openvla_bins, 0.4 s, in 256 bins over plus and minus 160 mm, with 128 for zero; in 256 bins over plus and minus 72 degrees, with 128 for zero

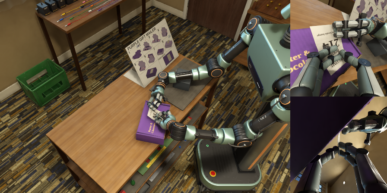R 38 64 1357, -33 75 -57, 68 -23 -70, 0, tips 0 -7 145, 12 6 146, -12 5 147. L 86 106 1347, -31 -27 91, 73 -68 6, 0, tips 0 11 145, 12 -10 147, -12 1 142. Base. Camera 2010, 0 -64 -77

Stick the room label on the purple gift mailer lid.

128 128 128 128 128 128 0 128 128 128 128 128 128 128 128 128 127 128 128 128 128 128 19 128 128 128 128 128 128 128 121 130 128 128 128
